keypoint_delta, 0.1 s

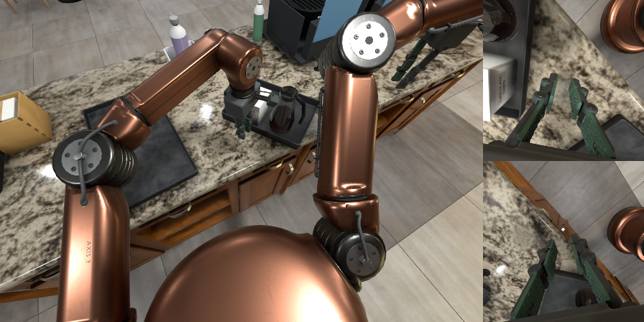R 516 418 531, -1 100 -1, 2 -1 -100, 26. L 9 523 404, 4 100 6, -53 7 -84, 23. Camera 642, 0 88 48, 100 0 0

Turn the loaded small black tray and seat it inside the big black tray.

R508495512494500502504501503 L526502508504500503500498505
